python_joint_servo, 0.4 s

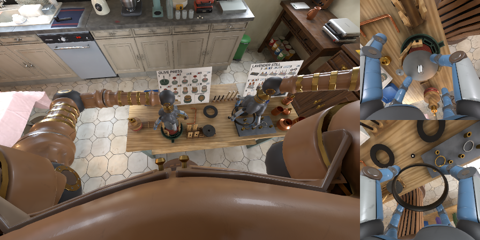R joints 80 104 -131 129 74 -49 -146, 421 -463 1022, 0 0 -100, -96 -27 0, 140, tips 0 -79 180, 79 0 179, 0 80 179, -80 0 179. L joints 34 65 -112 120 57 -86 110, 452 18 957, 0 0 -100, -95 -30 0, 78, tips 0 49 179, 116 0 177, -1 -48 178, -116 0 177. Torso joints 521. Base. Camera 97 -9 1743, 42 -4 -91, -11 -99 0
right.servo_j([1.393, 1.824, -2.289, 2.253, 1.289, -0.860, -2.543])
right.gripper.move(0.140)
right.move_thumb(0.000, -0.079, 0.180)
right.move_index(0.079, 0.000, 0.179)
right.move_middle(0.000, 0.080, 0.179)
right.move_ring(-0.080, 0.000, 0.179)
left.servo_j([0.588, 1.133, -1.952, 2.097, 1.003, -1.493, 1.923])
left.gripper.move(0.078)
left.move_thumb(0.000, 0.049, 0.179)
left.move_index(0.116, 0.000, 0.177)
left.move_middle(-0.001, -0.048, 0.178)
left.move_ring(-0.116, 0.000, 0.177)
torso.move(0.521)
base.move(0.000, 0.000, 0.000)

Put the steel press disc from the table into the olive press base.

right.servo_j([1.394, 1.826, -2.288, 2.254, 1.291, -0.860, -2.544])
right.gripper.move(0.125)
right.move_thumb(-0.001, -0.061, 0.179)
right.move_index(0.046, 0.003, 0.175)
right.move_middle(-0.002, 0.043, 0.175)
right.move_ring(-0.042, 0.005, 0.174)
left.servo_j([0.588, 1.079, -2.036, 2.003, 0.922, -1.409, 1.892])
left.gripper.move(0.063)
left.move_thumb(0.000, 0.035, 0.174)
left.move_middle(0.000, -0.028, 0.172)
left.move_ring(-0.116, 0.000, 0.176)
